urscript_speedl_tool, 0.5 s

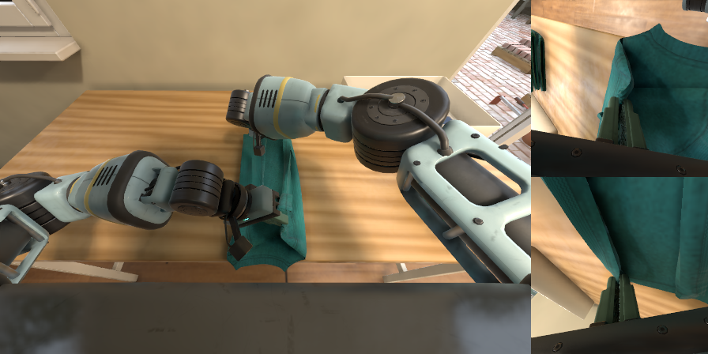R 61 408 462, 56 72 41, -82 56 13, 3. L 35 391 153, 67 74 5, -74 67 2, 5. Base. Head 0 55. Camera 1239, 0 82 57, 100 0 0

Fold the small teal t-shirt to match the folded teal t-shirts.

speedl(in_tool([0.004, 0.007, 0.007, 0.03, 0.01, 0.00]), a=5) # right
rq_move(254) # right
speedl(in_tool([0.000, 0.023, 0.002, 0.08, 0.03, -0.01]), a=5) # left
rq_move(240) # left
set_base([0.000, 0.000, 0.000])
set_head([0.00, 0.00])
